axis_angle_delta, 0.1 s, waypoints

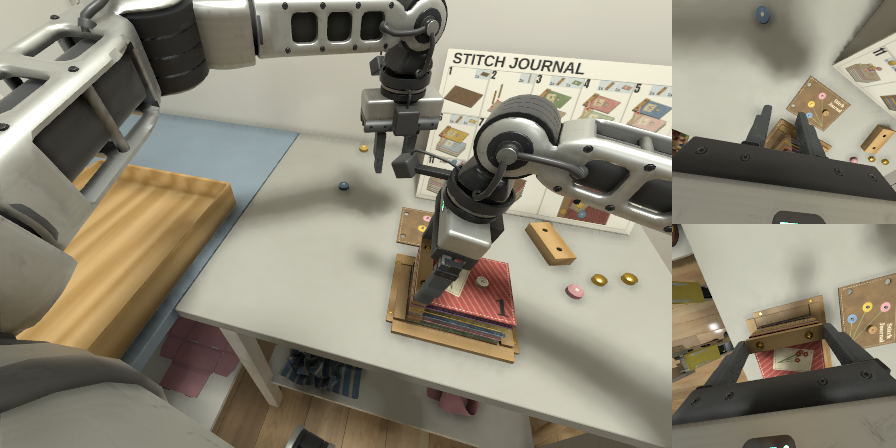R 400 22 95, -2 16 -99, 99 15 0, 103. L 540 129 147, 0 0 -100, 50 -87 0, 34. Base. Head 25 46. Camera 113 34 438, 63 30 -72, 43 -90 0

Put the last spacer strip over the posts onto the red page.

right position: 0.0 0.0 0.0; rotation: 0.93 0.36 -0.12 0.5; gripper: 9.3
left position: 0.0 0.0 0.0
base: 0.0 0.0 0.0
head: -0.7 -0.2
